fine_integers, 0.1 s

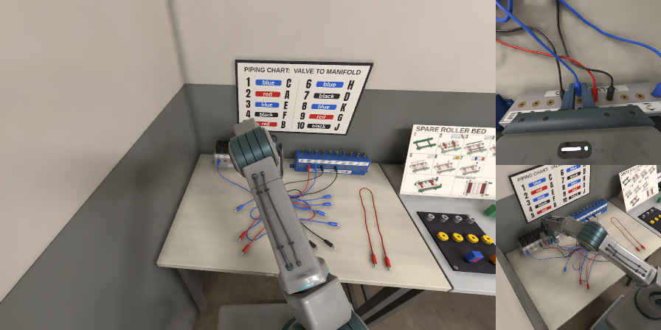R 735 116 51, 20 -2 -98, 10 99 0, 12. Base. Camera 7 148 706, 75 -2 -66, -2 -100 0
73451,11638,5147,1527,29372,-116,1194,0,0,0

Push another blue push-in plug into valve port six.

74654,11519,5134,1534,29375,-110,0,-1,1,-1
